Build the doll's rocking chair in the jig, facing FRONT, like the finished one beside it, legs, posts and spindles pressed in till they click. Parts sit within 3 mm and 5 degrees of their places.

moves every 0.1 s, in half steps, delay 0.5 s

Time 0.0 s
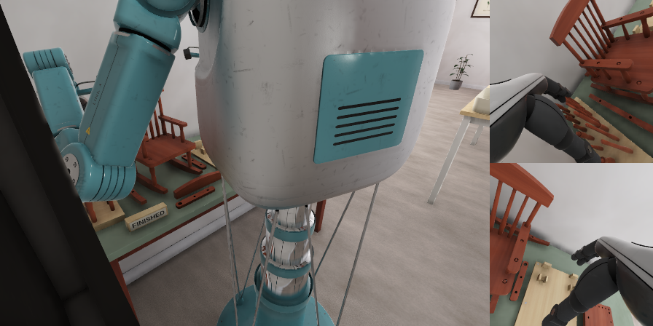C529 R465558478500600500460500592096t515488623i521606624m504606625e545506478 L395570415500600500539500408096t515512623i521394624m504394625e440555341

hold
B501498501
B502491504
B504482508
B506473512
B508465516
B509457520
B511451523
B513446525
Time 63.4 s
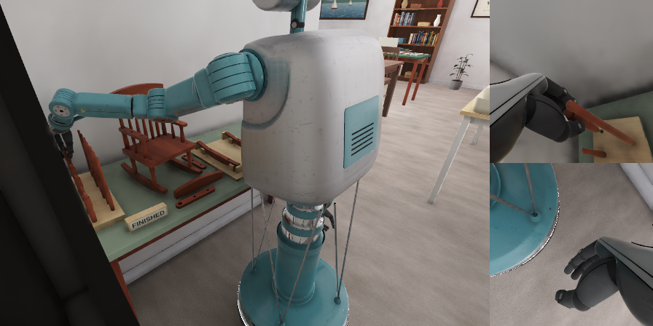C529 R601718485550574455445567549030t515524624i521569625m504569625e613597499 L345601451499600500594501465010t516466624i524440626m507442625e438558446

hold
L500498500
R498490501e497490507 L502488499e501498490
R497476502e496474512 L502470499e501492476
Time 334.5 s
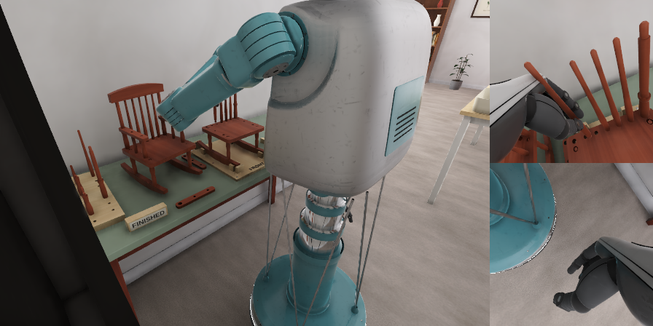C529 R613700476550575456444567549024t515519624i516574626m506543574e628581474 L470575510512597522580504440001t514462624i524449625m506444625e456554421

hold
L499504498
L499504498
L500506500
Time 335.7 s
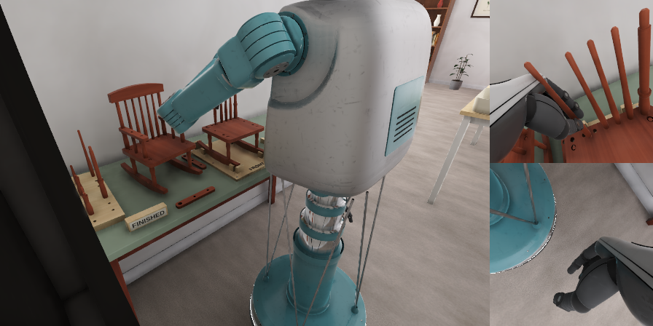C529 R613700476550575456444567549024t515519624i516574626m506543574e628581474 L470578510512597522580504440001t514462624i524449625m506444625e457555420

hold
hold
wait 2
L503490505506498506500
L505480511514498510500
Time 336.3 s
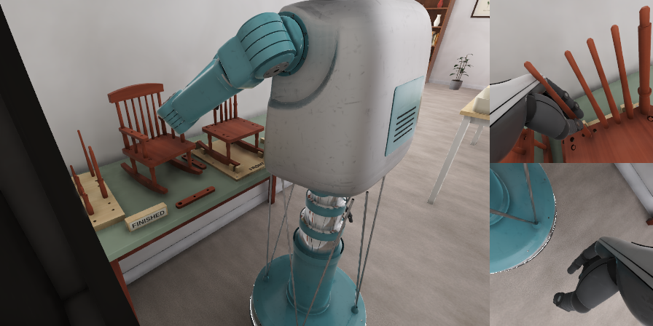C529 R613700476550575456444567549024t515519624i516574626m506543574e628581475 L470578510512597522580504440001t514462624i524449625m506444625e457555420

L505482516518500517500
L505492516519500519500t501494499i500501500m500505498
L504498509513500513500
L502500503
Lt500494498
hold
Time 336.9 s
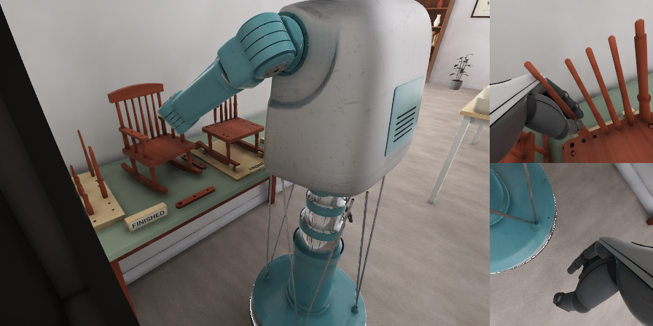C529 R613700476550575456444567549024t515519624i516574626m506543574e628581474 L470576512507596528580512441001t514462624i524449625m506444625e457555420

hold
L508512487
L516520477
L514518481
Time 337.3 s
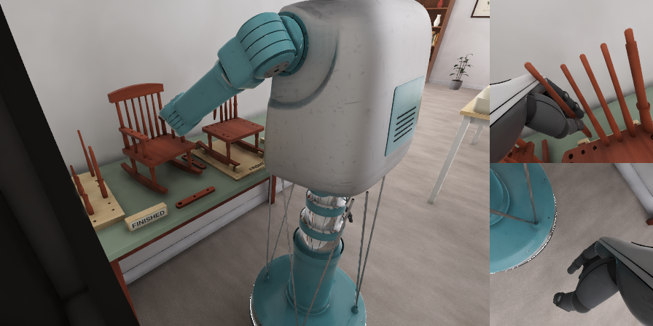C529 R613700476550575456444567549024t515519624i516574626m506543574e629581475 L471575514499593536579522442001t515462624i524449626m506443625e458557420

L506510494
L502506499
L502506499
L503504498
L503502498
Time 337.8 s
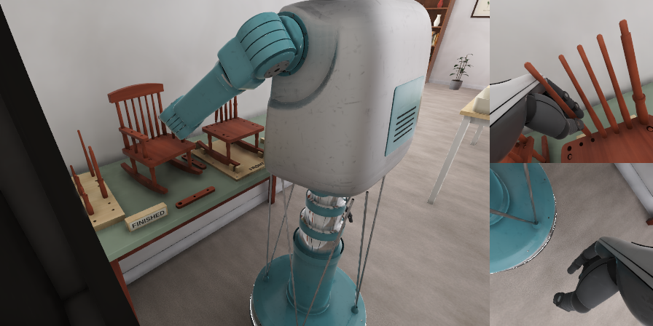C529 R613700476550575456444567549024t515519624i516574626m506543574e628581475 L473578511499593536579522442001t515463624i524449626m506444625e458558418

L497500502494500494500
L489500509488500489500
L485500514484500486500
L485502514484500486500
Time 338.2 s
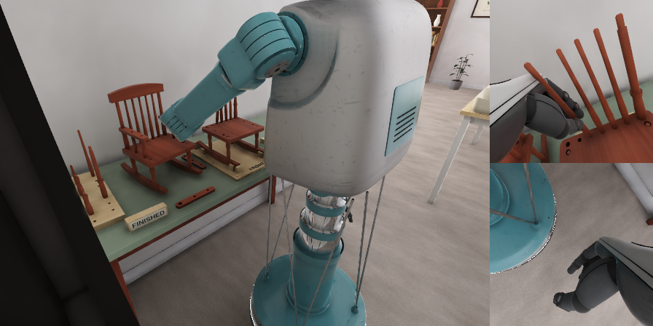C529 R613700476550575456444567549024t515519624i516574626m506543574e629581475 L473579511499593536579522442001t515463624i524449626m506444625e459560417

L489504512488500489500e496482517
L491504508492500491500
Lt499492498
L498504501i499502499m500506498
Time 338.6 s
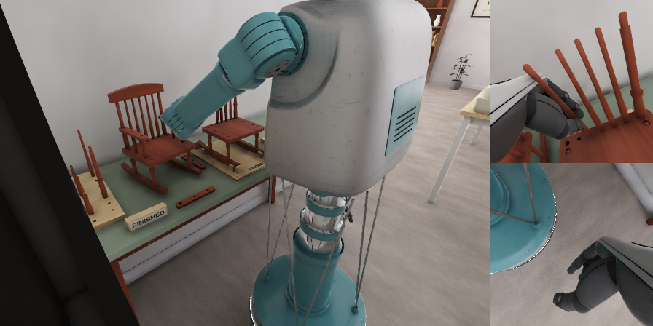C529 R613700476550575456444567549024t515519624i516574626m506543574e628581474 L473579512504595530580515441001t515463624i524449625m506444625e459559418

Lt499491497
hold
Lm499506497
L500506500
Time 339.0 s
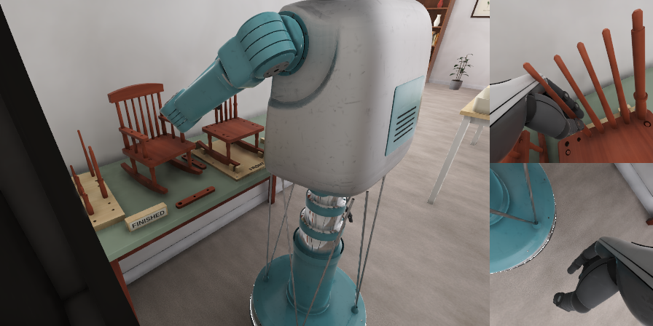C529 R613700476550575456444567549024t515519624i516574626m506543574e628581475 L471579514512597523580504440001t515463624i524449625m506444625e458555422

L500508500
L499510498
L499510498
L499510498t500496499i500501500m500503499
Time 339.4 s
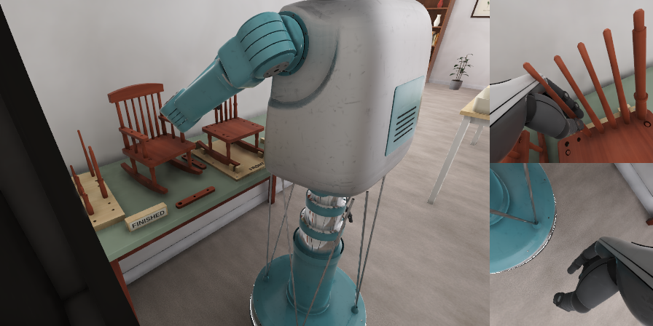C529 R613700476550575456444567549024t515519624i516574626m506543574e628581475 L471579514512597523580504440001t515462624i524449625m507444625e458555422

Lt500501500i500501500m500501500
Li500499500m500499500
Lt499502500i500498500m500498500
L500502500t500502500i500497500m500497500
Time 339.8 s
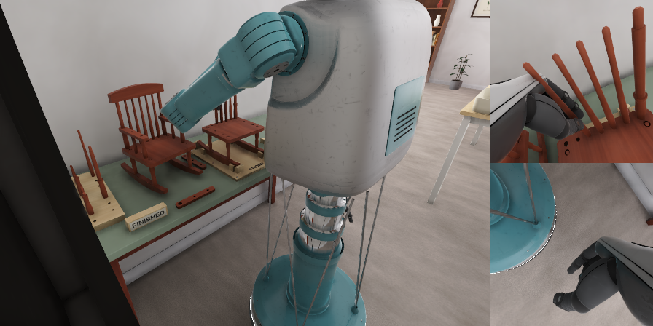C529 R613700475550575456444567549024t515519624i516574626m506543574e628581475 L471580514512597523580504440001t515462624i523449625m506444625e458555422

Lt500502500i500496500m500497500
Lt500508500i501488499m500491500
Lt500506500i501483500m500493501
Lt500505500i500488500
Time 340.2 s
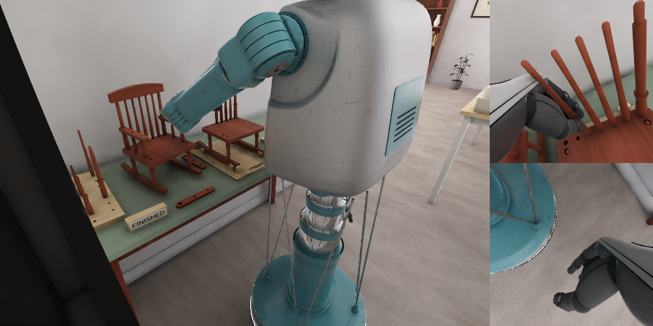C529 R613700476550575456444567549024t515519624i516574626m506543574e628581475 L471581514512597523580504440003t515464624i524449625m506443625e458556422

Li499496500
Li499502500m501500500
hold
L497488495498500501500
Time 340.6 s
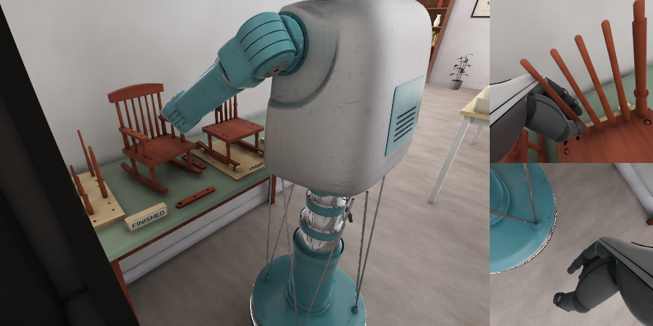C529 R613700476550575456444567549024t515519624i516574626m506543574e628581475 L471581514512597523580504441016t515469625i524440625m506437625e458556422

L491470482494500502500
L487448480491500504500
L489430486487500506500
L495418496484500508500
L502414503482500509500e495432555
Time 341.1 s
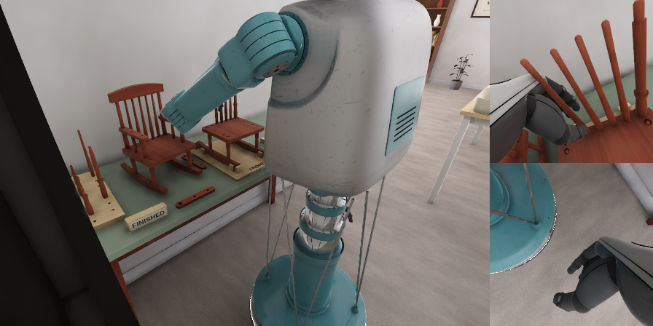C529 R613700476550575456444567549024t515519624i516574626m506543574e628581475 L471581514512597523580504441023t515472624i523433625m507434626e458556422

L505414511482500509500e493412555
L504416517482500509500e493400552
L499426524485500507500e497398543
L492444532491500504500e501410531
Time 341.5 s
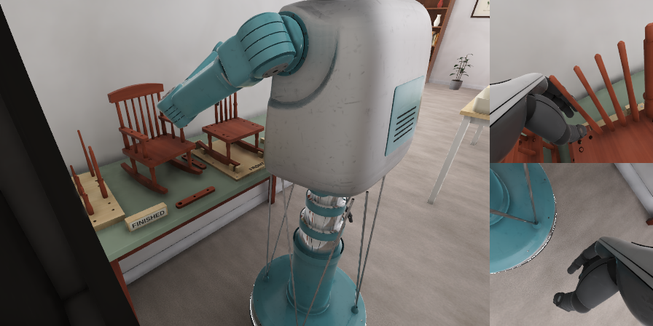C529 R613700475550575456444567549024t515519624i516574626m506543574e628581475 L468571510509598517580503440023t515472624i523434625m507434626e456551424

L488462529e502436518
hold
L498496504
L500500500501500502500
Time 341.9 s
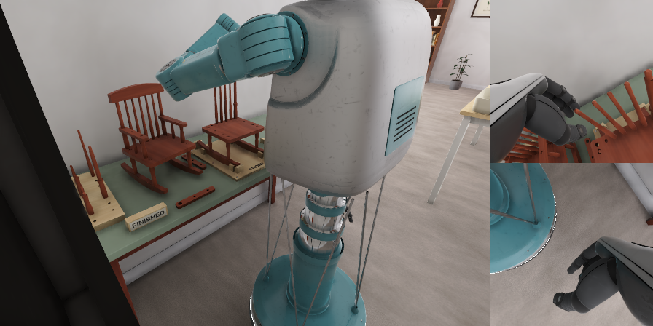C529 R613700476550575456444567549024t515519624i516574626m506543574e628581475 L468553511502600504580501440023t515472624i523434625m507434626e455534435

hold
hold
L498512501
L497522499e496502493
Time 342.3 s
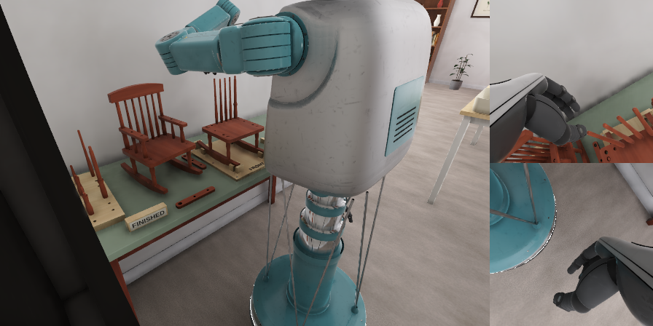C529 R613700475550575456444567549024t515519624i516574626m506543574e629581474 L467545516500600500580499440023t515472624i523434625m507434626e455520440

L499522498e493496493
L499514498e494492494
L500510500e495492496
L498510501e496490498
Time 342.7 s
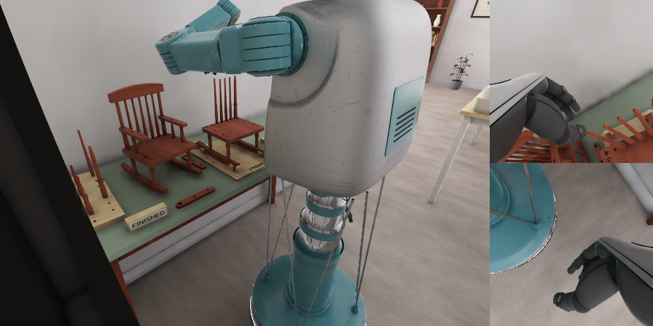C529 R613700476550575456444567549024t515519624i516574626m506543574e629581474 L467545516500600500580500440023t515472624i523434625m507434626e455520440

L497514502e496492498
L496518505e499496498
L496520505e500502500
L498522504t501503501
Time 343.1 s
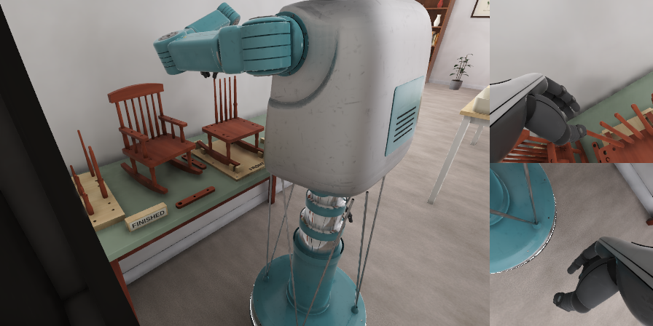C529 R613700475550575456444567549024t515519624i516574626m506543574e628581475 L467549516500600500580501440023t515472624i523434625m507434626e454520438

L498524501t501504501
L500520500t501505501
L499522498t501506501
Lt501507502
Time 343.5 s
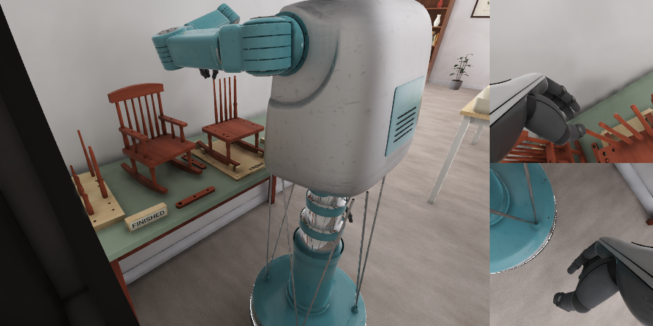C529 R613700475550575456444567550024t515519624i516574626m506543574e628581475 L466549517500600501580500440021t515470624i523434625m507434626e453518438

Lt501508502
Lt501509503
hold
L499516498t500509503
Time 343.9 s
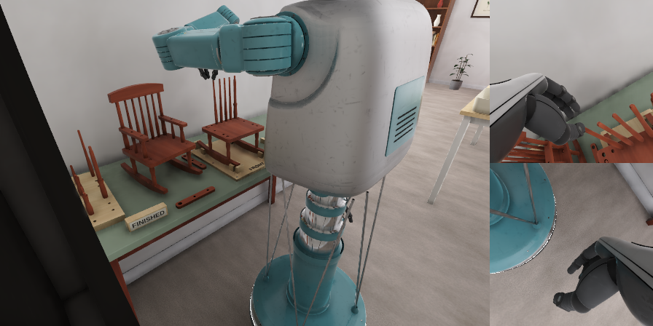C529 R613700475550575456444566550024t515519624i516574626m506543574e628581475 L466551517500600501580500440019t515468623i523434625m507434626e453518438

L499512498t500509502
L500504500
L500494500
L500484500
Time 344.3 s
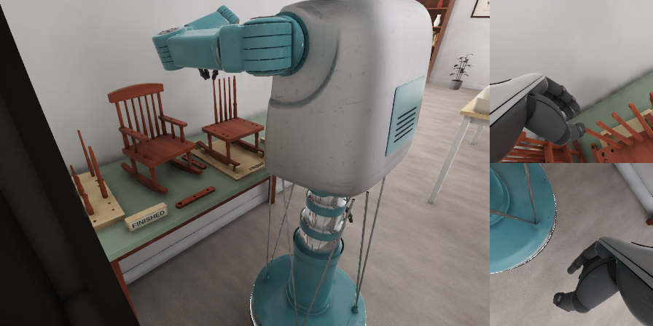C529 R613700475550575456444566550024t515519624i516574626m506543574e628581475 L466551517500600501580500440021t516470624i523434625m507434626e453518438

L500472500t500501500
L500474500t500495499
Lt500494499
hold
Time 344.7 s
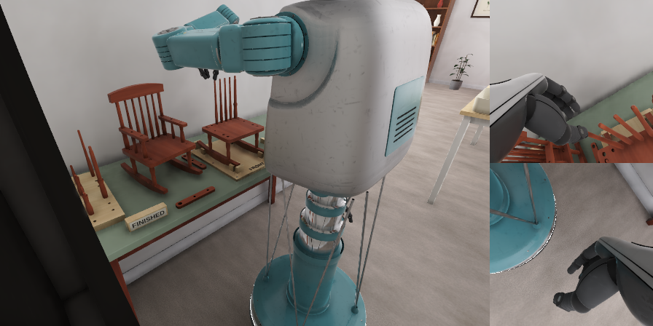C529 R613700475550575456444567549024t515519624i516574626m506543574e628581475 L466550517500600500580500440027t515476625i523434625m507434626e453518438

hold
L486498471502498499500e476486470
L471496440503498498500e452482441
L460498412504496495500e441496417
